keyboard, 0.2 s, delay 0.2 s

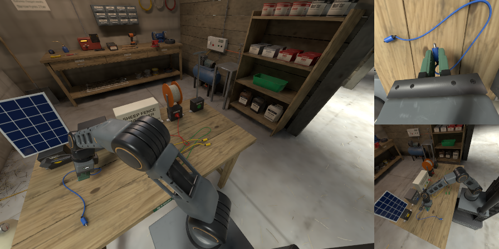R -445 518 255, -31 90 -29, -67 1 74, 12. Base. Camera 601, 0 66 75, 100 0 0

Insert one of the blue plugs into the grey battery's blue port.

> a8 r3 w15 e14 x12
